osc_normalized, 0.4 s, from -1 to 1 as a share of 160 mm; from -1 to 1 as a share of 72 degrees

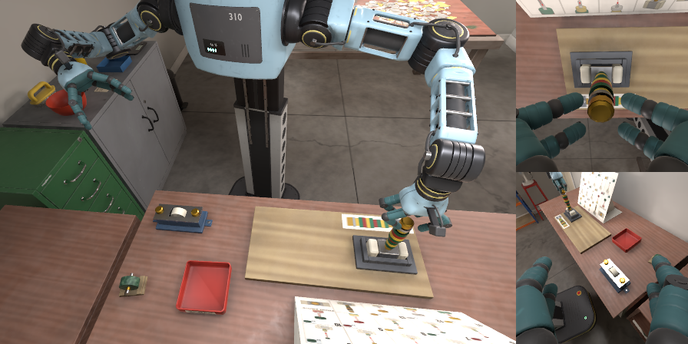R 389 -235 383, 24 80 -55, 92 -37 -12, 112, tips 19 -66 131, 19 66 131, -19 66 131, -19 -66 131. L 386 542 201, 0 0 -100, 20 -98 0, 35, tips 19 26 110, 19 -25 110, -19 -25 109, -19 25 110. Base. Camera 784 346 775, -59 -26 -76, -34 94 -6

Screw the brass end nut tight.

[0.000, 0.000, 0.000, 0.000, 0.000, 0.000, -1.00, 0.000, 0.000, 0.000, 0.000, 0.000, 0.000, 0.000, 0.000, 0.000, 0.000, 0.000, 0.000, -0.267, -0.042, 0.316, 0.014, -0.089, -0.003, 0.38, 0.000, 0.000, 0.000, 0.000, 0.000, 0.000, 0.000, 0.000, 0.000, 0.000, 0.000, 0.000, 0.000, 0.000, 0.000]
